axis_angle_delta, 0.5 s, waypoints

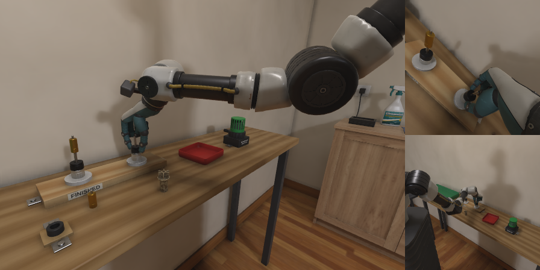R 573 -459 870, 0 0 -100, 89 -46 0, 17, tips 14 25 124, 16 70 126, 6 44 70, -10 41 62, -22 41 56. Base. Camera 358 55 1068, 5 -96 -28, -100 -6 4

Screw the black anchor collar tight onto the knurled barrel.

position: 0.0 0.0 0.0; gripper: 0.0; thumb: -1.2 1.3 0.0; index: 1.2 -1.2 -0.1; middle: 0.0 0.0 -0.1; ring: 0.0 0.0 0.0; little: 0.0 0.0 0.0
base: 0.0 0.0 0.0
